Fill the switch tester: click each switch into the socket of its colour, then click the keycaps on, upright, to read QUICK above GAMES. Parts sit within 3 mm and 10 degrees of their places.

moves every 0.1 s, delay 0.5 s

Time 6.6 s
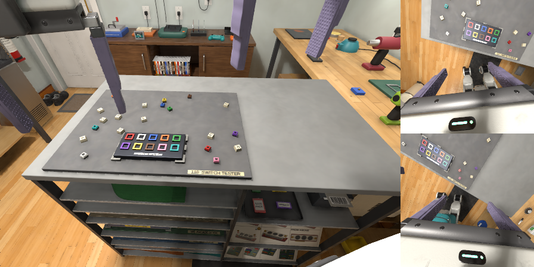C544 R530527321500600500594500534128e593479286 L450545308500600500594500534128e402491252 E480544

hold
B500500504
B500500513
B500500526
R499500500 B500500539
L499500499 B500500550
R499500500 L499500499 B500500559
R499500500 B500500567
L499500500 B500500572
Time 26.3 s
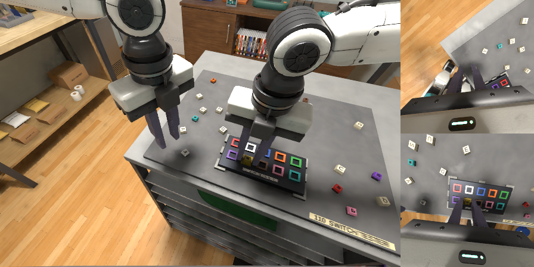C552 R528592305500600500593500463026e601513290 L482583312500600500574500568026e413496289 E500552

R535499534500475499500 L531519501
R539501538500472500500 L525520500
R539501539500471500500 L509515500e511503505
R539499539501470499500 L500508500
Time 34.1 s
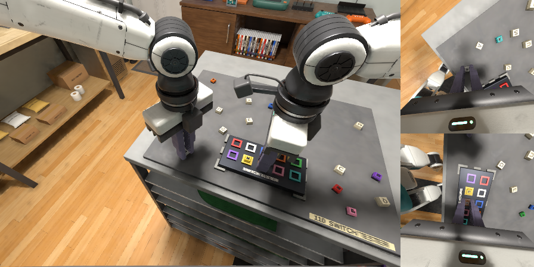C552 R536593301500600500537500593015e609519285 L491597312500600500573500568015e423501295 E500552

R500483500
R503478505500503500500
R508483513500508500500e504491494
R514491525500514500500e503495495 L500494501
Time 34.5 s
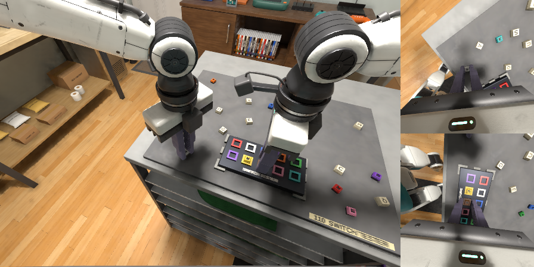C552 R536592302500600500537500593027e610519285 L491597312500600500573500568015e423501295 E500552

R519497536500520500500e504500496 L500484501
R523500542500524500500 L506477500500505500500
R524500544500525499500 L516477500500514500500
R525500545500525499500 L530479501500524500500
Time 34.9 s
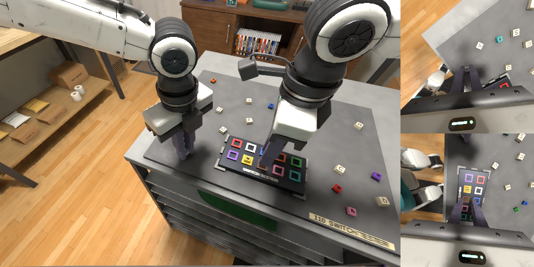C552 R537585303499600500540500592027e610516285 L491597312500600500573500568015e423501295 E500552

R525501546501525500500 L542483502500533500500e536502507
R524503544501524500500 L549489502500539501500e544507508
R521505539501522500500 L552496502500541500500e547513508
R516509532501518499500 L550500502500540500500e546515505
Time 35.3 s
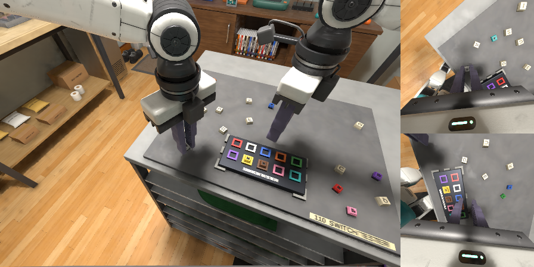C552 R545583319499600500566501575027e612516283 L493589312500600501577499564015e423498294 E500552

R511514523501512499500 L546501502500537500500e543515502
R507516513501507500500 L538502501500530499500e534514500
R503515505 L526504501501520499500
R500511501 L514508501501512499500
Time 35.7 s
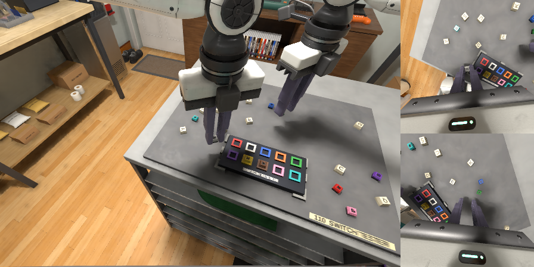C552 R556584338499600499589501546027e610517285 L511583313500600500598500518015e437499297 E500552

L505516501
L501516501
L500508500
hold
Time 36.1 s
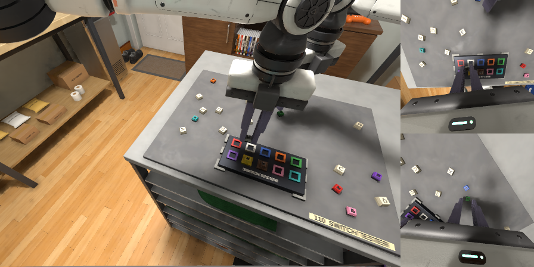C552 R560590347499600500595501531027e607520288 L529584313500600499595500469015e455506298 E500552

hold
hold
R500504500 L500503500500500500493
R500508500 L500505500500500500493
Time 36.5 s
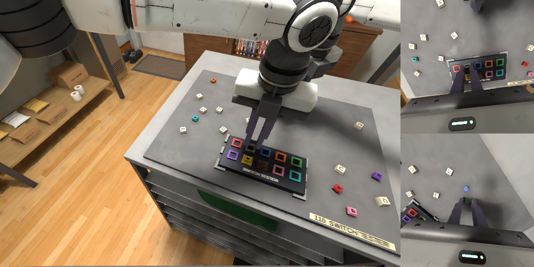C552 R560592347499600500595501531027e607521288 L532589313500600500593500462015e459510299 E500552

R500508500 L500507500500500500493
R500507500 L500509500
R500506500 L500511499
R500505500 L499512500
R500503500 L500512500
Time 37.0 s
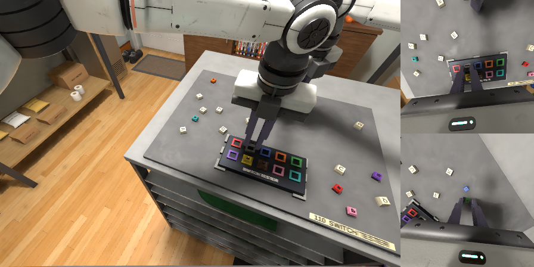C552 R560592347499600500595501531027e607521288 L532590314500600500593500462015e459511299 E500552

R500503501500500500490 L500512500
L500507500
R500502501500500500486 L500502500
L500500500e500496499
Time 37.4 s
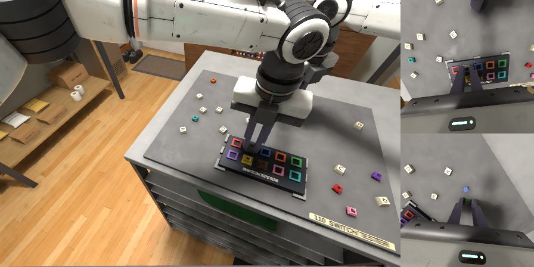C552 R560595347499600500595500531027e607523288 L532593314500600500593500462014e459512299 E500552

L500498500
hold
hold
hold
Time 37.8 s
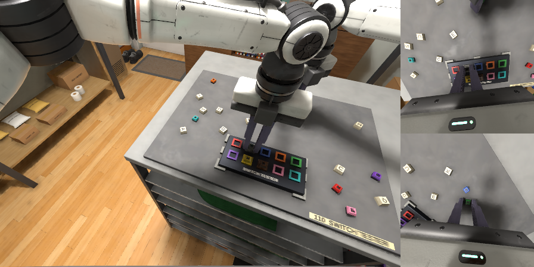C552 R560596347499600500595500531027e608523288 L532593314500600500593500462014e459513300 E500552

hold
L500498500500500500511
hold
hold
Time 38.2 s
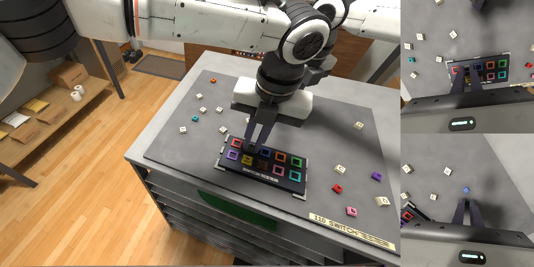C552 R560597347499600500595500531015e607523288 L532593313500600500593500462014e459512299 E500552

hold
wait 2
L499493500
L499480500
L495476503500501500500
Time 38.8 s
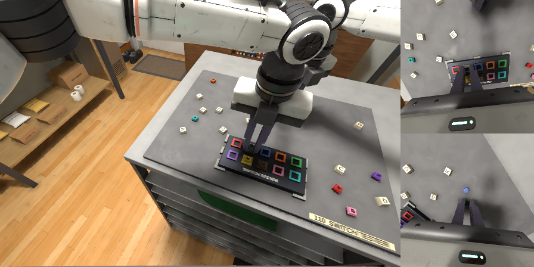C552 R560597347499600500595500531015e607523288 L532593313500600500593500462022e459512299 E500552

L486483511500502500500
R500495500 L475491520500504500500
R500485501 L464496528499505500500e471498504
R499477494500503500500e502487496 L457499533499506500500
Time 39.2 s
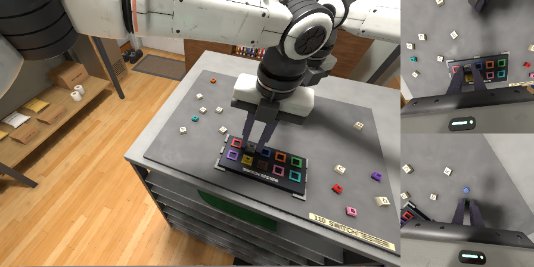C552 R560597347499600500595500531015e607523288 L531590313500600500593500462025e459511299 E500552

R498476482500508500500e509484489 L455500536500506500500
R497479469501515501500 L457503534500506501500
R496483456502521502500 L461505531500505501500
R496489448502524502500 L469509525501504501500
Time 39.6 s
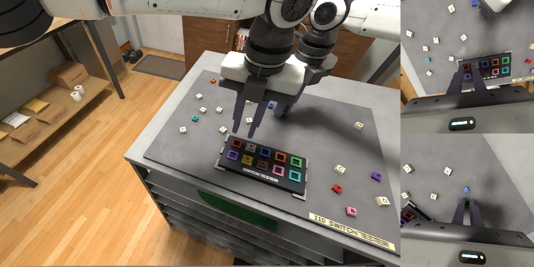C552 R560595347499600500595500531015e607523288 L524583320500600500591500458025e453508299 E500552

R495495445502525501500 L478514517501503500500
R495499446502524501500 L488516510
R496501451502523501500e515497478 L495515504
R497502460501519501500 L499511501
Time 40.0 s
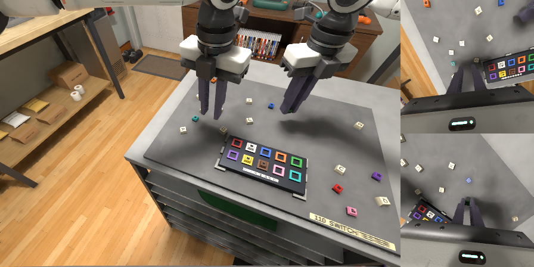C552 R559585337499600502599501515015e612517283 L505584334501600499587499450025e439509301 E500552

R497504472500513501500
R498509485500507500500 L500501500
R500516494
R500516498
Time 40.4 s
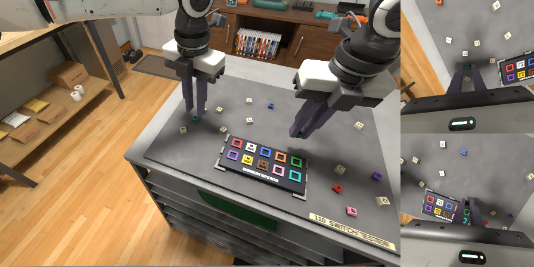C552 R557583314499600508598503479015e622517272 L496589341501600500585499447025e433514302 E500552

R500509500499500501500
hold
hold
hold
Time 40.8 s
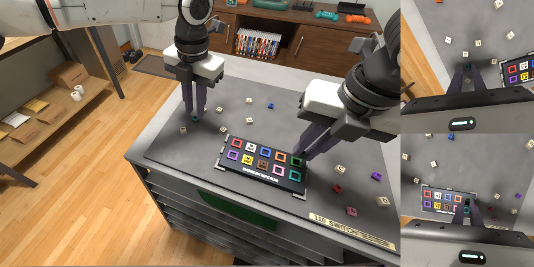C552 R556586304500599510593504463015e625517267 L496592341500600500585500447025e432515302 E500552

R501502500500500500492
R501505500500501500492
R500506499500501500492
R500506499500500499510
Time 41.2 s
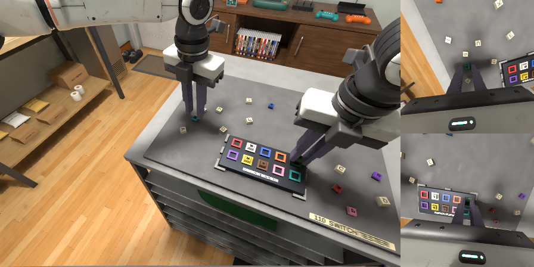C552 R556589304499600509593504463015e625518267 L496591341500600500585500447025e432515302 E500552

R500504500500500499504
R500501501500500500500
hold
hold
hold
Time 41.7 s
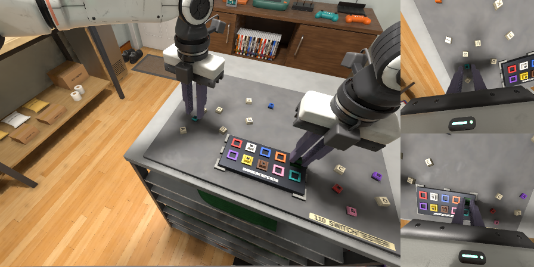C552 R557591303499600509592504462015e626519267 L496591341500600500585500447025e432515302 E500552

hold
R500499499495500500500
R499498499491500500500
R499499499493500500500
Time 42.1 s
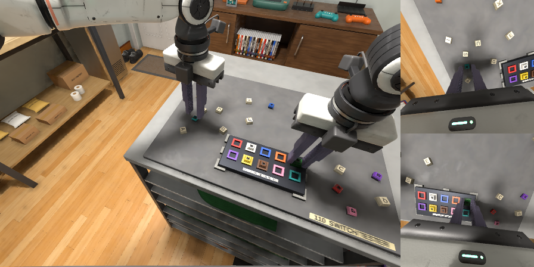C552 R557592304500600509593504462019e625519267 L496591341500600500585500447025e432515302 E500552

R500501500
hold
hold
R500500500500500500481
hold
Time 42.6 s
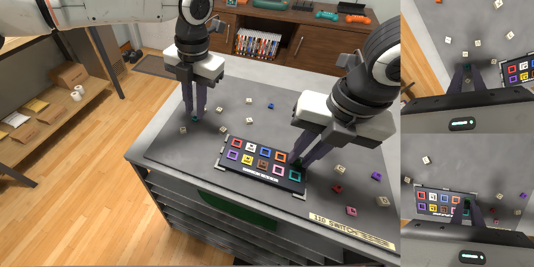C552 R556592303500600502593501462019e624519269 L496591341500600500585500447025e432515302 E500552

hold
hold
hold
hold
R500501500
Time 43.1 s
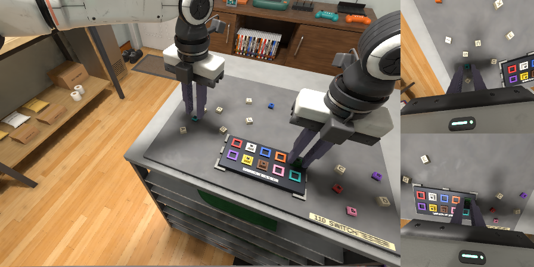C552 R556592303500600500593500462019e624519270 L496591341500600500585500447025e432515302 E500552

R500507500
R500512500
R500514500
hold
R500507500
R500501500
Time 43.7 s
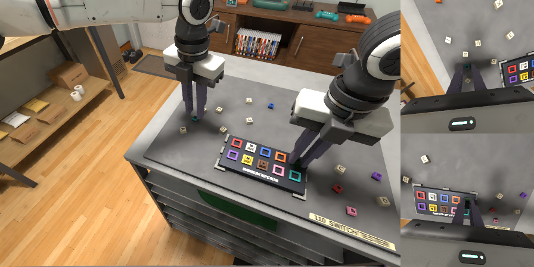C552 R556592303500600500593500462015e624519270 L496591341500600500585500447025e432515302 E500552

R500499500
R500497500
hold
hold
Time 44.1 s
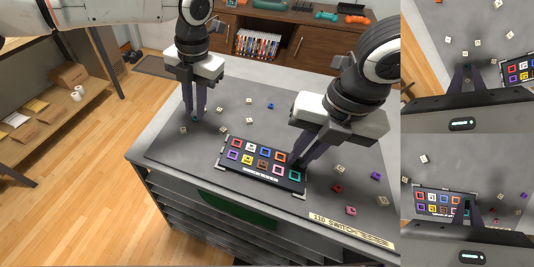C552 R557593304500600501593500462015e624520270 L496592341501600500585500447025e433515302 E500552

hold
hold
hold
R500497500
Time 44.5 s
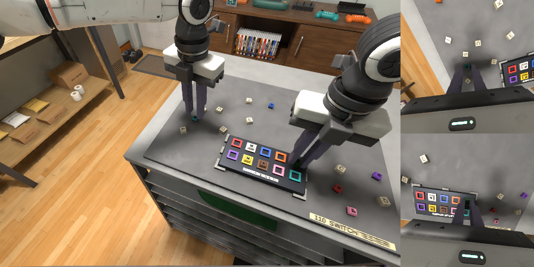C552 R556592303500600500593500462015e624520270 L496591341500600500585500447025e432515302 E500552

R500496500
hold
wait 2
R500492500
R500484499500500500508e499491498
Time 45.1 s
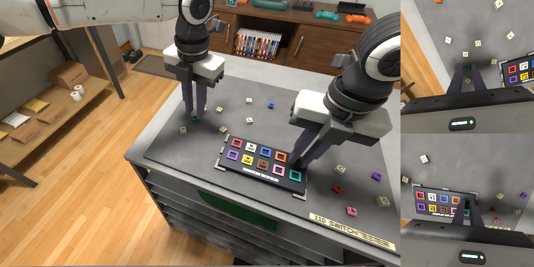C552 R556592303500600500593500462015e624519270 L496591341500600500585500447025e432515302 E500552

R500487499
R499496499500499500500
R499504500
R499507500
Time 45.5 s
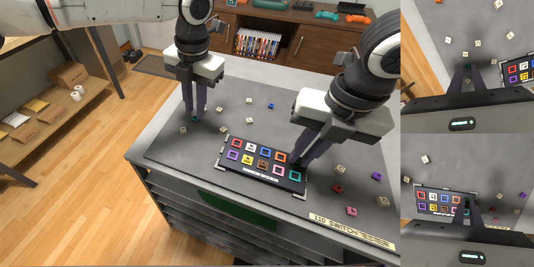C552 R556591303500600500593500462015e624519270 L496591341500600500585500447025e432515302 E500552

R500505500
R500502500
hold
hold
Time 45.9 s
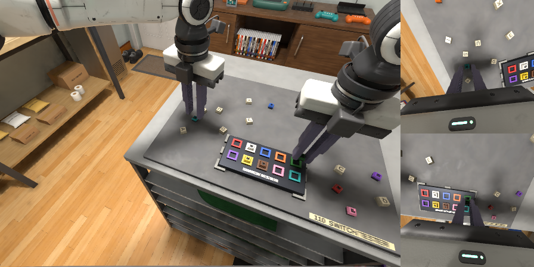C552 R556587303500600500593500463015e624517269 L496592341500600500585500447025e432515302 E500552

hold
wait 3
R500502500
hold
hold
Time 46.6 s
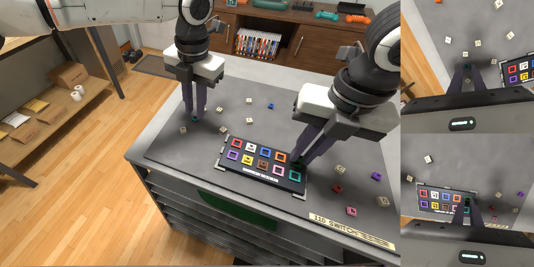C552 R556589303500600500593500463015e624518269 L496592341500600500585500447025e432515302 E500552

hold
R501503501500500500490 L500504500
R501505501 L500508500
R501507500 L500509500
R501509500 L500507500
R500511500 L501506500
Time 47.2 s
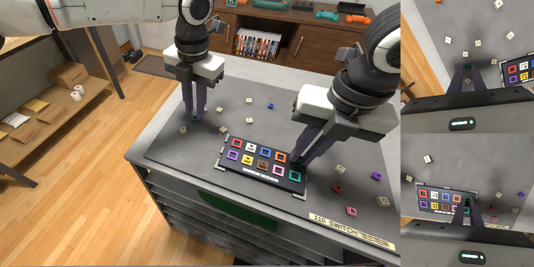C552 R556589303500600500593500463015e624518269 L496592341500600500585500447025e432515302 E500552

R500512500 L500505500
R500512500 L500504501
L500503501500501500491
R500507500
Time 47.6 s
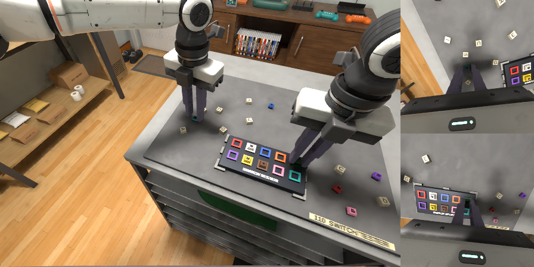C552 R557592303500600500593500463015e624519269 L496594341500600500585500447025e432516302 E500552

R500502500 L501501501500500501487
R500500500
R500498500
hold
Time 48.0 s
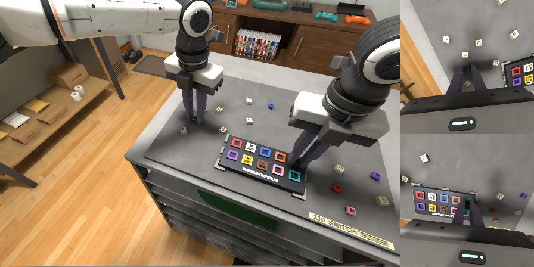C552 R557593304500600501593500463015e624520270 L496596341501600500585500447025e433518303 E500552

hold
R500497500500501500512
hold
L499500500
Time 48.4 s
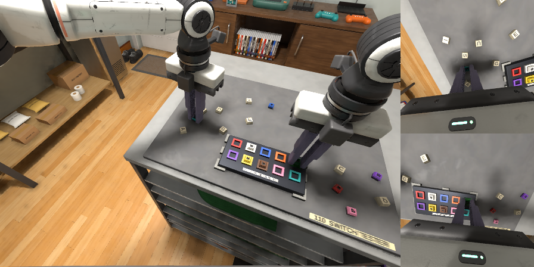C552 R556593303500600500593500463015e624519270 L496597341500600500585500447015e433518303 E500552

hold
R500501500
hold
R500495500 L500493500
R500484500 L500479500e500488497
R500478500 L500469500e500483496
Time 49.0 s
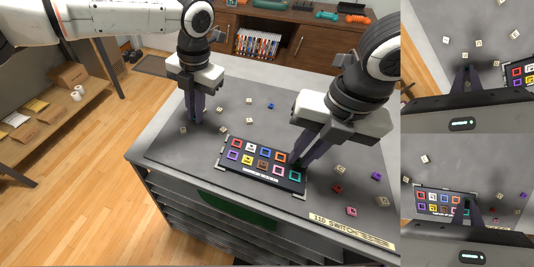C552 R556592303500600500593501462027e624519270 L496596341500600500585500447015e433518303 E500552

R500478499 L501467499e500483495
R500484500 L500475500
L500488500499500500500
R500499500
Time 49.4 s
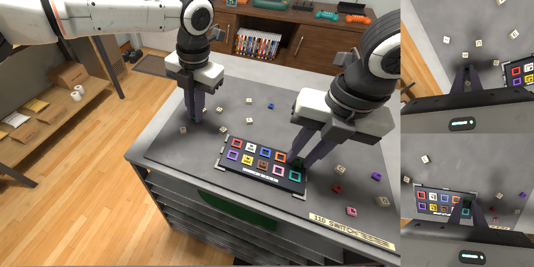C552 R556590303500600500593500462027e624519269 L496594341500600500585500447015e433517302 E500552

hold
hold
L500500500 B500500497
B500500486
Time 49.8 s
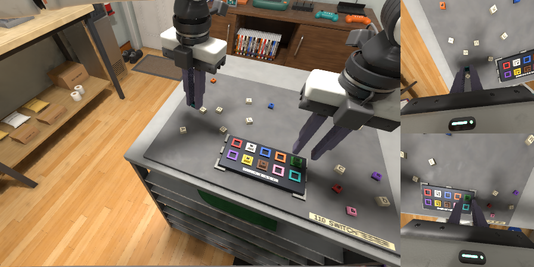C552 R556582303500600500593501462027e624516269 L496582341500600500585500447015e433510301 E500552

B500500471
L502500500 B500500457
R502500499 B500500446
B500500437
B500500431
